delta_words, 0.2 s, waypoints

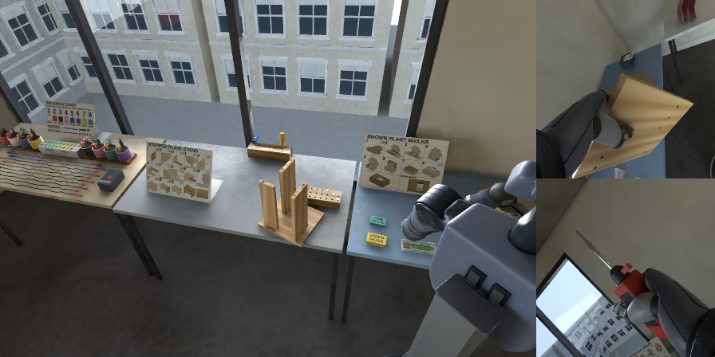R 989 533 749, -67 -8 74, 72 -28 63, 0, tips 24 33 125, 21 47 113, 6 33 95, -8 32 95, -26 44 104. L 807 1077 843, 0 100 0, -96 0 -28, 12, tips 14 -34 124, 15 -61 125, 3 -60 125, -13 -57 121, -27 -58 108. Base. Camera 2225, -5 67 74, 100 8 0

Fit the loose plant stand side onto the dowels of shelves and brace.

R left 3 up 1 tipnear 1t496520495i498485491m501493483r502493490l509492494 L left 2 up 2 tipaway 0 close 12t503465482i504525489m501506498r500503499l499499500 B536502576
